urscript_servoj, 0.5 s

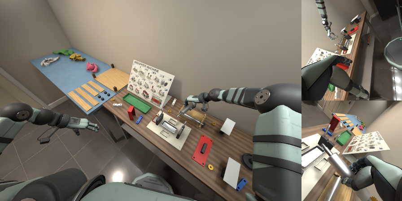R joints 119 10 -3 78 -35 -22 -44, 590 -160 162, -5 4 -100, 58 81 0, 25, tips 15 20 105, 18 57 105, 3 57 105, -11 56 102. L joints 112 107 79 116 78 -28 -139, 298 395 186, 0 0 -100, -42 91 0, 81, tips 13 9 104, 20 -88 105, 5 -89 105, -8 -34 55. Torso joints 840. Base. Camera 132 16 710, 65 12 -75, 18 -98 0
servoj([2.0820, 0.1769, -0.0496, 1.3541, -0.6152, -0.3901, -0.7761]) # right
rq_move(177) # right
set_thumb([0.015, 0.020, 0.105]) # right
set_index([0.018, 0.057, 0.105]) # right
set_middle([0.003, 0.057, 0.105]) # right
set_ring([-0.011, 0.056, 0.102]) # right
servoj([1.9534, 1.8623, 1.3766, 2.0306, 1.3661, -0.4969, -2.4278]) # left
rq_move(0) # left
set_thumb([0.013, 0.009, 0.104]) # left
set_index([0.020, -0.088, 0.105]) # left
set_middle([0.005, -0.089, 0.105]) # left
set_ring([-0.008, -0.034, 0.055]) # left
set_torso([0.840])
set_base([0.000, 0.000, 0.0000])

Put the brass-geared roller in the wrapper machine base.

servoj([1.9693, 0.1253, 0.0717, 1.0362, -0.9862, -1.0064, -1.0685]) # right
rq_move(224) # right
set_thumb([0.017, 0.065, 0.079]) # right
set_index([0.017, 0.028, 0.092]) # right
set_middle([0.004, 0.042, 0.099]) # right
set_ring([-0.010, 0.050, 0.100]) # right
servoj([1.9533, 1.8643, 1.3770, 2.0319, 1.3665, -0.4967, -2.4286]) # left
set_index([0.020, -0.088, 0.104]) # left
set_middle([0.005, -0.088, 0.105]) # left
set_base([0.000, 0.000, -0.0001])
